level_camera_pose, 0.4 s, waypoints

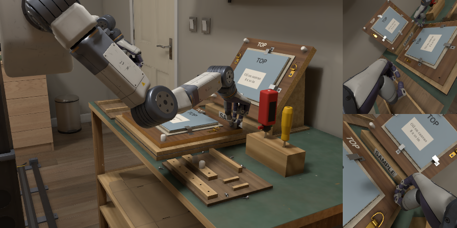R 227 426 1237, 5 100 2, 69 -5 72, 6, tips 16 35 124, 24 54 125, 6 58 125, -10 43 56, -22 42 51. L -169 289 1518, 0 100 0, -100 0 -1, 5, tips 18 -33 106, 18 -61 108, 6 -43 74, -10 -40 66, -21 -39 60. Base. Camera 493, 0 30 95, 100 0 0
R557607559505600502569495572006t500500500i500500500m500500500r500500500l500500500 L458572629500600500400500499005t500500500i500500500m500500500r500500500l500500500 B500500500

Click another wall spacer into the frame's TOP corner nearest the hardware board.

R557606559503600501569498572000t506544474i495478488m499477487r500499501l501500500 L459573630500600500400500499006i500501499r500501500 B500501500
